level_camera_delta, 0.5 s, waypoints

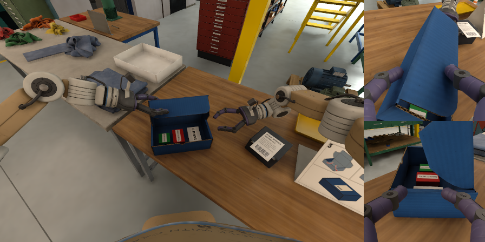R 152 461 378, -96 24 -12, -13 0 99, 44, tips 0 -30 146, 0 30 146. L -72 363 371, 85 46 25, 37 -20 -91, 54, tips 0 35 146, 0 -35 146. Base. Head -6 50. Camera 566, 0 77 64, 100 0 0

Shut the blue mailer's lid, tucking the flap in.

R500500501500502500501t500501500i500500500 L500558465530517509478t500489498i500515497 B500500500 E498500
